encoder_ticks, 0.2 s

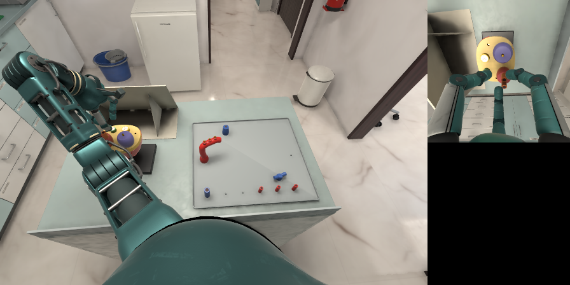R joints -40 58 73 -43 -110 -127, 556 296 1119, 5 0 -100, -81 59 -4, 31, tips 0 -24 153, 21 12 152, -21 12 152. Torso joints 717. Base. Head -5 54. Camera 102 -5 1602, 58 -5 -81, -9 -100 0
1598,2711,2874,1554,796,600,31,0,-24,153,21,12,152,-21,12,152,717,0,0,2048,1992,2668

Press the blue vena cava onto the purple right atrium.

1659,2620,3063,1556,778,530,31,0,-24,153,21,11,152,-21,12,152,717,0,0,2048,1994,2668
